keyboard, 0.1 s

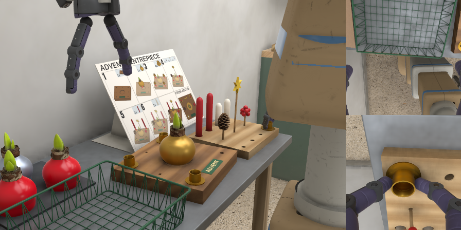R 329 417 1183, -21 97 15, -58 0 -81, 27, tips 0 -22 146, 0 21 147. L -119 126 601, 0 100 0, 46 0 89, 126, tips 0 75 146, 0 -74 147. Base. Camera 464, 0 31 95, 100 0 0

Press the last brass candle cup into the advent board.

R> x18 thumb 0 9 -4 index 0 -11 -5
